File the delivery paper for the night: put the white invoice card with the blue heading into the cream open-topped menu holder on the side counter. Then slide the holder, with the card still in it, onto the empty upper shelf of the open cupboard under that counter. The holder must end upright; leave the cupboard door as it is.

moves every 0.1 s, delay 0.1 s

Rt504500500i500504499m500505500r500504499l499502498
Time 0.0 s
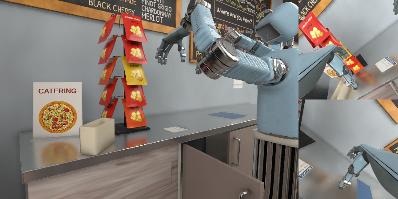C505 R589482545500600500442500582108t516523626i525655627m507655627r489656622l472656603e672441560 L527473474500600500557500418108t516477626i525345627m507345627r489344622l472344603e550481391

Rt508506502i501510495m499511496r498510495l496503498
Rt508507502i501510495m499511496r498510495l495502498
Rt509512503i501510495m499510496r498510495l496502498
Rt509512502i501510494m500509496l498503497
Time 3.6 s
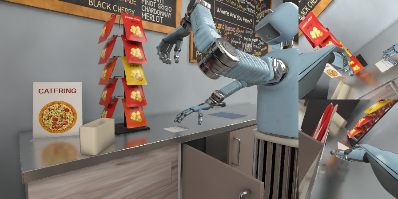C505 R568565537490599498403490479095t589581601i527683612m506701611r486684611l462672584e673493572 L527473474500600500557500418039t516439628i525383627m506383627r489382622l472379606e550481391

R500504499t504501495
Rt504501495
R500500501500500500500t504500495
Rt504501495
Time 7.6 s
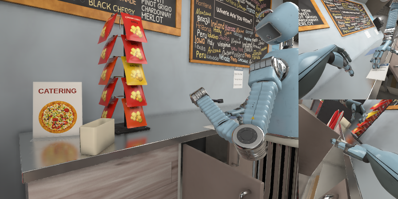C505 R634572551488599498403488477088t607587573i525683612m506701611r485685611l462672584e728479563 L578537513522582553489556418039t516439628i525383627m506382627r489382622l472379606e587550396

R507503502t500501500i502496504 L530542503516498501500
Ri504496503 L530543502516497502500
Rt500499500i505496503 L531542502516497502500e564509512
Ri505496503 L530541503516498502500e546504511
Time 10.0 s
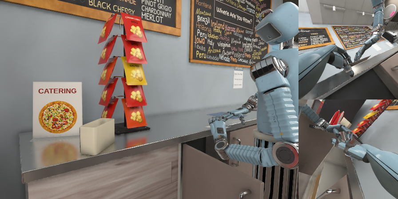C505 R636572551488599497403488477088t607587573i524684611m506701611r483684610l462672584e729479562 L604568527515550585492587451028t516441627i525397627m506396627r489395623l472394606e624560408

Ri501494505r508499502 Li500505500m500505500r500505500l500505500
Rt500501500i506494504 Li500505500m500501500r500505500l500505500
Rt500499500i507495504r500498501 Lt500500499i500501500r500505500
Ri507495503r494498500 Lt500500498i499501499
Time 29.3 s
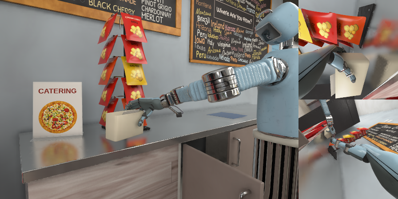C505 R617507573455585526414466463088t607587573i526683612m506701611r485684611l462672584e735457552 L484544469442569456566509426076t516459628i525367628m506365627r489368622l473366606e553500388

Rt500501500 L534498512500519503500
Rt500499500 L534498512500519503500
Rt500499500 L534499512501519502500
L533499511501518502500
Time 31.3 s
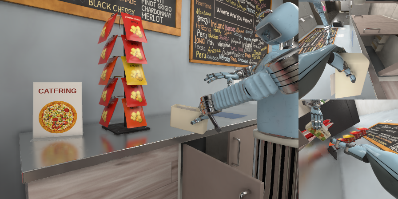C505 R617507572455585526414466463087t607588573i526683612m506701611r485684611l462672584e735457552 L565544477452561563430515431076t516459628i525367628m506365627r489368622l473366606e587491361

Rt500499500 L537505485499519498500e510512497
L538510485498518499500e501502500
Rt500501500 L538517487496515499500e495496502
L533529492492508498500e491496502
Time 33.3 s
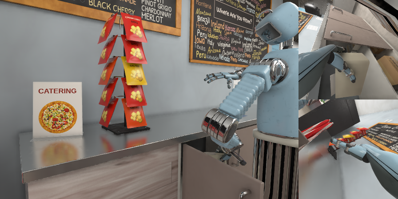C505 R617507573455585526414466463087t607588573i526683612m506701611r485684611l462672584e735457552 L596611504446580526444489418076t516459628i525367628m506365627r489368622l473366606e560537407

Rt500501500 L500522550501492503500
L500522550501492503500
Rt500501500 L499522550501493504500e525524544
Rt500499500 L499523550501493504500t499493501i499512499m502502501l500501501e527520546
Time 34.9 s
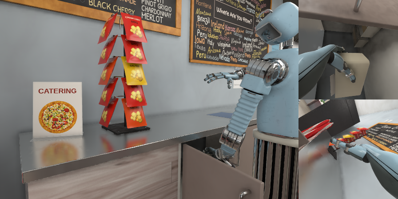C505 R617507573455585526414466463087t607588573i526683612m506701611r485684611l462672584e735457552 L598636562432571519473500404075t515458629i525368628m507365627r489368622l473366606e595561459

R500506499t500499500e501510501 L500507499e506509496
R500513500e503520501 L500513500e509518494
R500519500t500501500e503525501 L500518500e509523494
R500522500e502527502 L500522500e509523497
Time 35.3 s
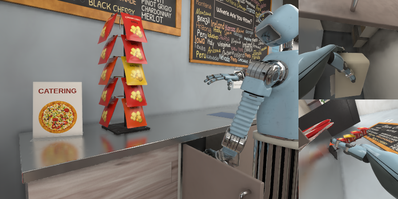C505 R617510573455585526414466463088t607587573i526683612m506701611r485684611l462672584e735461553 L598640562432571519473500404075t515458629i525368628m507365627r489368622l473366606e597565457

R500525500e501528502 L500525499e510523499
R500523499t500499500e501525501 L500523499e507522498
R500520499e501523501 L500520499e504522498
R500519499e501523501 L501518500e504521498
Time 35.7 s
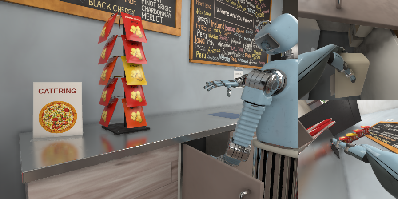C505 R617522573455585526414466463087t607588573i526683612m506701611r485684611l462672584e736475553 L598651562432571519473500404075t515458629i525368628m507365627r489368622l473366606e601577456

R499520500t500501500e501523501 L501519500e504521499
R500520500e500523501 L500520500e504521499
R500520500t500501500e501522501 L500520500e504521498
R500519500t500499500e501522501 L500519499t501494500m499503501r500504501e503521498
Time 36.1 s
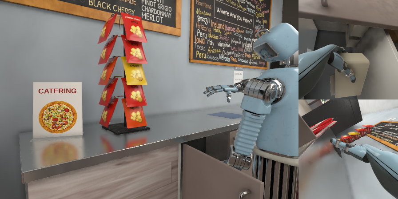C505 R617531573455585526414466463087t607588573i526683612m506701611r485684611l462672584e736486554 L598660562432571519473500404075t515458629i525368628m507365627r489368622l473366606e603587456

R500518500e501522501 L500518499e503521497
R500519499t500499500e501522500 L500518500e504521498
R500519499t500501500e501522500 L500518500e504521498
R500519500e501522501 L500518500e504521498
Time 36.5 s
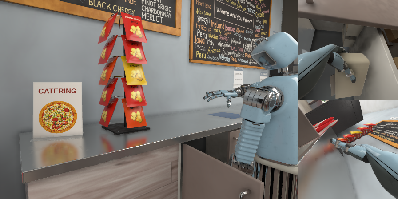C505 R617540573455585526414466463088t607587573i526683612m506701611r485684611l462672584e737495554 L598669562432571519473500404075t516459628i525368628m506366627r489368623l473367607e605596455

R500518499t500501500e501522500 L500517500e505521497
R500514499t500499500e502521499 L500514500r500502500e504522495
R500507499t500499500e502515499 L500507500e504516495
Re501507499 Le504507497
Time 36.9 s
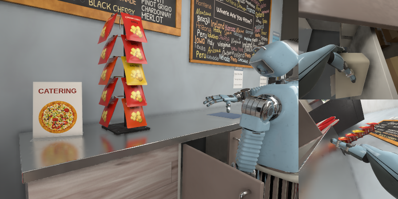C505 R617547573455585526414466463087t607588573i526683612m506701611r485684611l462672584e737503554 L598676562432571519473500404075t517459628i525368628m506366627r489368623l473367607e606604454

Rt500501500 L500499500
hold
hold
Rt500499500 L498506502
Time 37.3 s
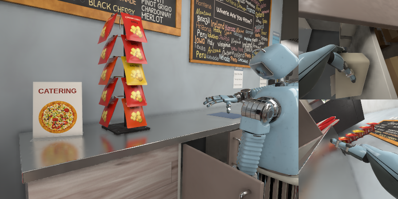C505 R617547573455585526414466463087t607588573i526683612m506701611r485684611l462672584e738504554 L598676562432571519473500404075t517459628i525368628m506366627r489368623l473367607e607605453

L496512505
R500500500 L493510509
Rt500501500 L490505513t499493500
L490503514
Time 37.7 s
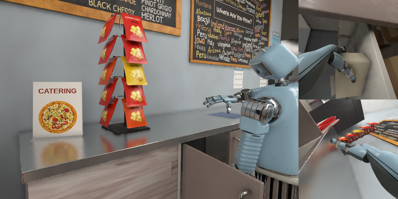C505 R617547573455585526414466463088t607587573i526683612m506701611r485684611l462672584e738504554 L596680565432571519473500404075t516459628i525368628m506366627r489368623l473367607e606604460

Rt500501500 L491502513e489493520
Rt500499500 L494501507e490495513
Le496498504
L499501499
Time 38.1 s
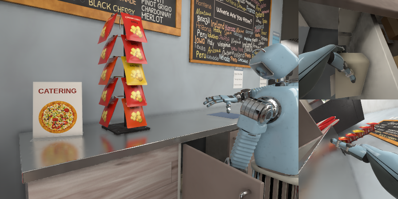C505 R617547573455585526414466463087t607588573i526683612m506701611r485684611l462672584e738504554 L593680570432571519473500404076t516459628i524368628m506366627r489368623l473367607e603602465

Rt500501500
Lt499494501i500509500m501502501r500502500
Rt500501500 Lt500498500i500503500m500501500r500501500
Rt500499500 L499500500t500501500i500499500m500499500r500499500l500499500
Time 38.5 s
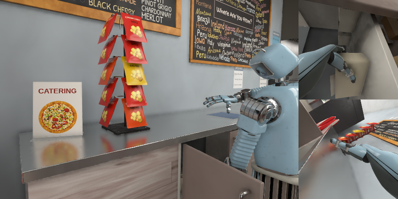C505 R617547573455585526414466463087t607588573i526683612m506701611r485684611l462672584e738504554 L593680570432571519473500404076t516459628i525367628m506365628r489368623l473367607e603602465

Rt500499500 Lt500504499i500497500m500497500r500497500l500498500
Lt500505499i500495500m500495500r500495500l500494500
Rt500501500 Lt500511500i500483499m500483499r500484499l500482499
L501500499t501516498i500480499m501483498r500479499l500481497
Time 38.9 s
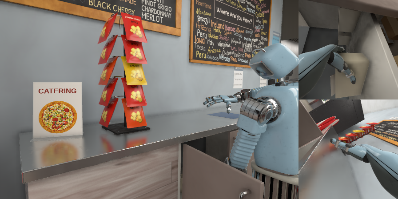C505 R617547573455585526414466463088t607587573i526683612m506701611r485684611l462672584e738504554 L593680570432571519473500404087t516464627i525362628m506360627r489363623l473361607e603602465

Rt500501500 L508499499t500517497i500486499m501483499l500488496
Rt500499500 L515498498t500509498m500495500l500498499
L517497497t500501500m500500501l500499500e502502497
L515497498m500503501
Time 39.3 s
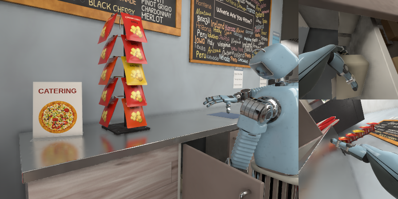C505 R617547573455585526414466463087t607588573i526683612m506701611r485684611l462672584e738504554 L596680569432571519473500404108t516480626i525345627m507342626r489344622l472344603e604602465

Rt500501500 L508499499
Lt500501499
Rt500501500
Rt500499500
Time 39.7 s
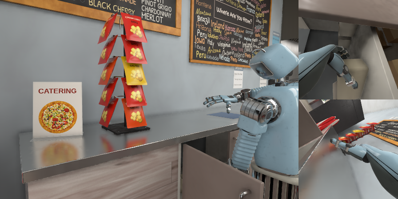C505 R617547573455585526414466463087t607588573i526683612m506701611r485684611l462672584e738504554 L600679569432571519473500404108t517474627i525345627m507344627r489344622l473345604e605603464

Rt500499500 L500499500t499503500
R500496499e501498500 L500496500e501497499
R500490499t500501500e501493500 L500490500e502491499
R500484499e501488500 L500483500e503483500
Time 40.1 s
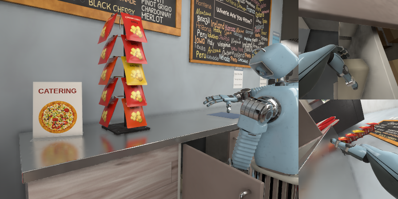C505 R617545573455585526414466463088t607587573i526683612m506701611r485684611l462672584e738503554 L600677569432571519473500404108t516477627i525345627m507344627r489344622l473345604e605601464

R500479499t500501500e501483499 L500479499e503479499
R500475500t500499500e501481499 L500475499e503479496
R500474500e501481499 L500474500e503480495
R500478499e501482499 L500477500e502480498
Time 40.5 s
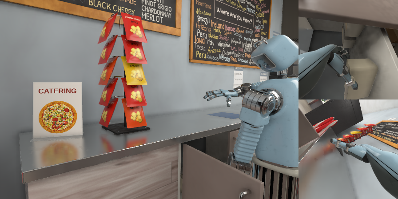C505 R617536573455585526414466463087t607588573i526683612m506701611r485684611l462672584e738497553 L600668569432571519473500404108t516477627i525345627m507344627r489344622l473345604e606594463

R500480499t500501500e500482500 L500480500e502480500
R500482500e500483500 L500482499e502480501
R500481500t500501500e500483500 L500481499e501479501
R499480500t500499500e500482500 L500481499e501479501
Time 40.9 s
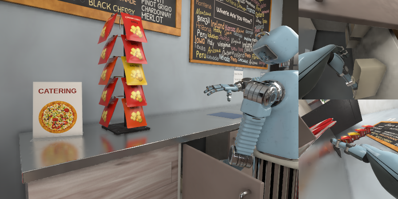C505 R617527572455585526414466463087t607588573i526683612m506701611r485684611l462672584e738489553 L600658569432571519473500404108t516477627i525345627m507344627r489344622l473345604e607585462

R499480500t500499500e500482500 L499481500e501479501
R500480500e500482500 L499480500e502480500
R500481499t500501500e500482500 L500480500e501479501
R500481499e500482500 L501481499e501479501
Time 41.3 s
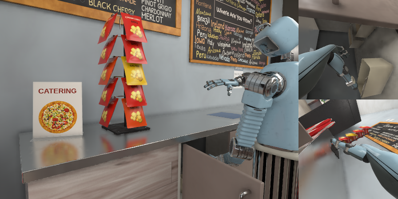C505 R617516573455585526414466463088t607587573i526683612m506701611r485684611l462672584e738479553 L600649569432571519473500404108t516477627i525345627m507344627r489344622l473345604e608573463

R500481500e500482500 L501481499e501479501
R499482500t500499500e500483500 L500482500e501479502
R499486500e500485501 L500486500e501478506
R500492500e500491501 L500492500e500485505
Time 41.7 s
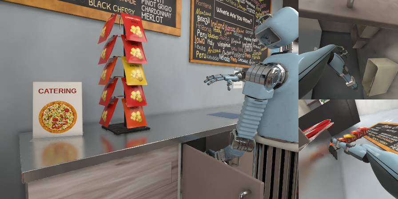C505 R617509573455585526414466463087t607588573i526683612m506701611r485684611l462672584e738473553 L600642569432571519473500404108t516477627i525345627m507344627r489344622l473345604e608566463

Rt500501500 L500497500e500495502
hold
Rt500501500
Rt500499500
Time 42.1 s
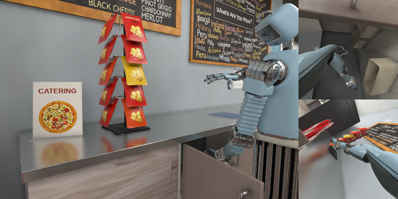C505 R617508573455585526414466463087t607588573i526683612m506701611r485684611l462672584e738471554 L600640569432571519473500404108t516477627i525345627m507344627r489344622l473345604e608562464

hold
hold
Rt500501500
hold
Rt500501500
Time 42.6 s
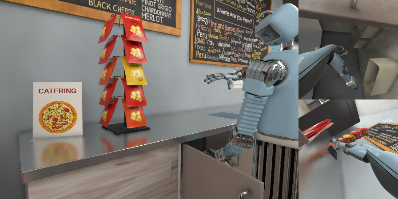C505 R617508573455585526414466463088t608587573i526683612m506701611r485684611l462672584e738471554 L600640569432571519473500404108t516477627i525345627m507344627r489344622l473345604e608562464

Rt500499500
Rt500499500
hold
Rt500501500
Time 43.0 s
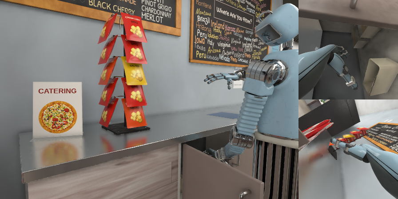C505 R617508573455585526414466463088t607587573i526683612m506701611r485684611l462672584e738471554 L600640569432571519473500404108t516477627i525345627m507344627r489344622l473345604e608562464

hold
Rt500501500
Rt500499500
hold
hold
